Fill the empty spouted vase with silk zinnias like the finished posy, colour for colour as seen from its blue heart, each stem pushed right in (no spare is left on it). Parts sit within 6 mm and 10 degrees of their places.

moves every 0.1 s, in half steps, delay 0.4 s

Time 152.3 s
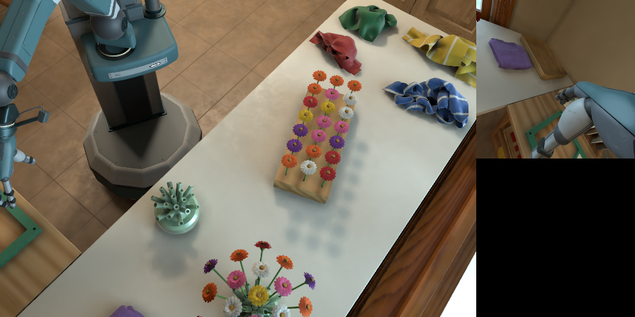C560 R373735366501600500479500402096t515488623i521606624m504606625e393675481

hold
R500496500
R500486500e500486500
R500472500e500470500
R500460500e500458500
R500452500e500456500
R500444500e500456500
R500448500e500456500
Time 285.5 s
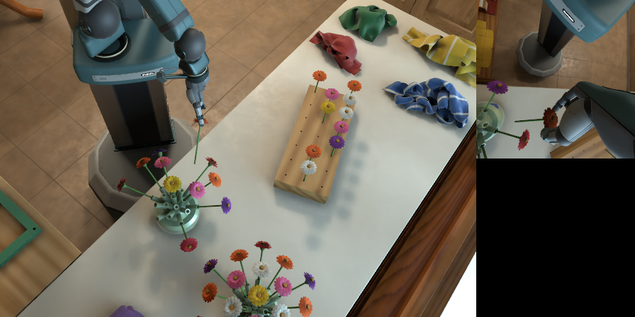C560 R474746416520574436487567573024t515519624i515572625m506544566e419631474

R495500496500500500500
hold
R499500497
R502506492500502500500
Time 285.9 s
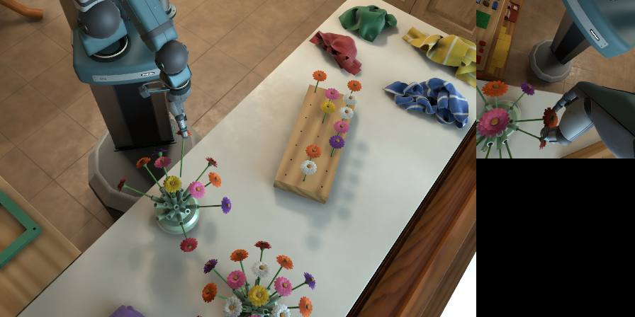C560 R467746409523575438479567572023t516520624i515571625m506544566e418631473

R500514487500504500500
R499518484500504500500
R499518482500504500500
R499522478500504500500
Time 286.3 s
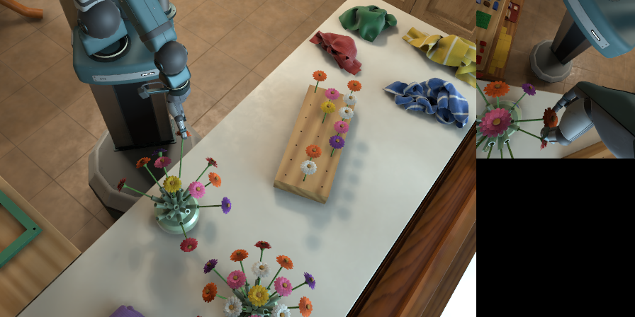C560 R467746409523574437480567572023t516520624i515571625m506544566e418631472

R499528473498504499500t499505500
R498528475500504500500
R498522479500504500500
R500512487
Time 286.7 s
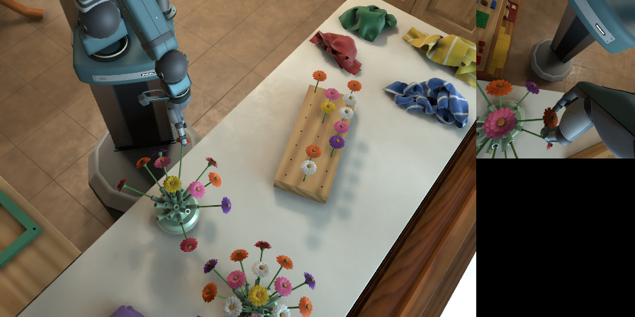C560 R467750405521575437482567572023t516520624i515571625m506544566e421632467

R498504495500502500500
hold
hold
R500502500t501504499i501496499
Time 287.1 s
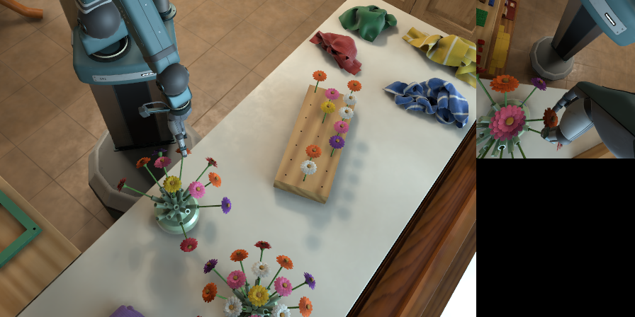C560 R466755400519574436484567573023t515520625i515571625m506544566e425634462

Rt500501500i500499500
R500500500t500499500i500501500
R500498500t500497500i500503500
R501496503t500495500i500505500
R501494507500498500500t500489500i500513500m500499504
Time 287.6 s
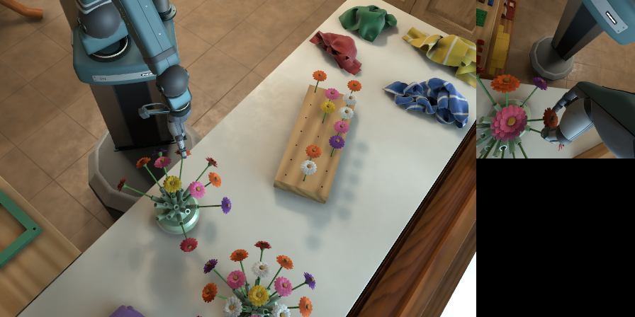C560 R466755400519574436484567573023t515520624i515571625m506544566e425634462

R503482517500496500500t500492500i500510500m500499505
R508472530498494499500m500500506
R526470545495494496500m500500504
R548474558493496490500t501500500m500500503
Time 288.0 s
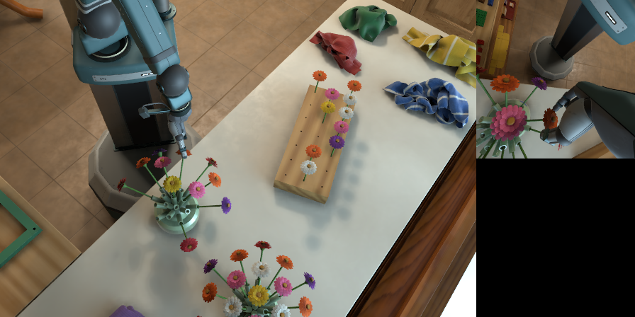C560 R466754401519574436484567573032t514514625i515578625m506544567e425634463

R574484565491502485500
R589494570490506478500
R598500574492508474500
R600500575496508471500
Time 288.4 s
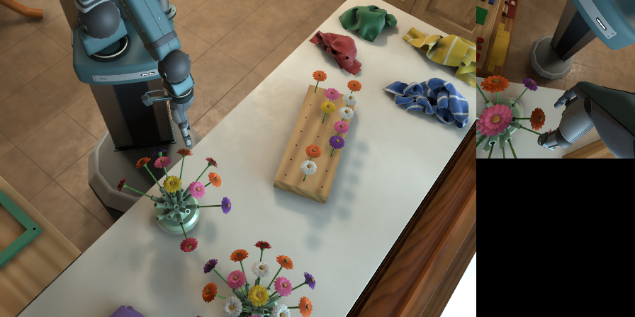C560 R472749409524572435484569570040t515509625i515584625m506544573e421632471

R602502576499510469500
R603504577504512469500
R605504577506514468500
R603502577509514467500
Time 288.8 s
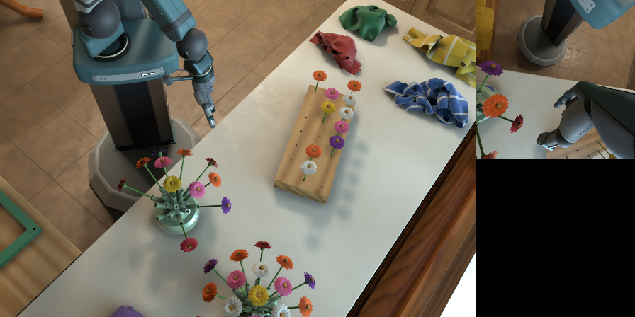C560 R491747423532563430500574567040t515509625i515584625m506544574e423632475

R603502578513514466500
R603504578516516466500
R603504577520516467500
R602504574522516466500
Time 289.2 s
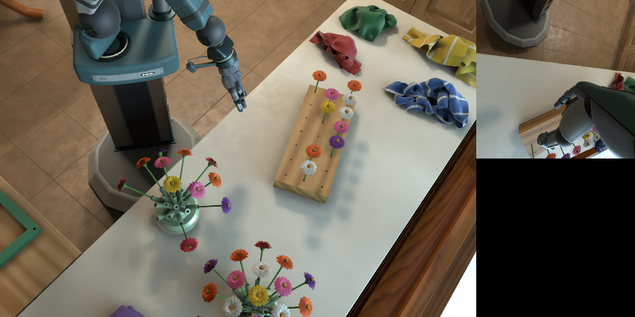C560 R512748437539558428523569568040t515509625i515584625m506544574e430633476

R602504574524516467500
R602506574528516469500
R602506574530516468500
R601508573532516469500
